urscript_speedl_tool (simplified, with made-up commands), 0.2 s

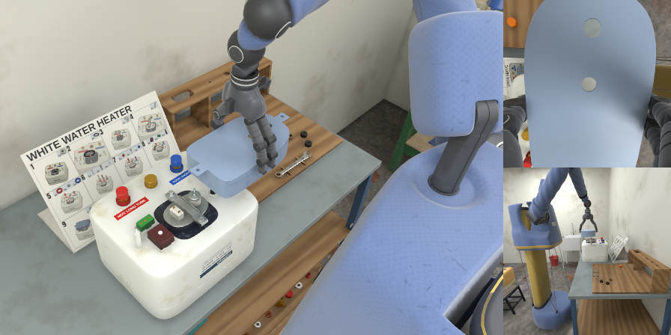R 24 762 856, 1 100 1, 71 0 -70, 148, tips 0 -86 177, 15 85 179, -15 85 179. Base. Camera 1113, 5 70 71, 100 -7 0

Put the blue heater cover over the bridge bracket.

speedl(in_tool([-0.228, -0.035, -0.004, 0.00, 0.00, 0.00]), a=5)
rq_move(31)
set_thumb([0.000, 0.000, 0.000])
set_index([0.000, 0.000, 0.000])
set_middle([0.000, 0.000, 0.000])
set_base([0.000, 0.000, 0.00])
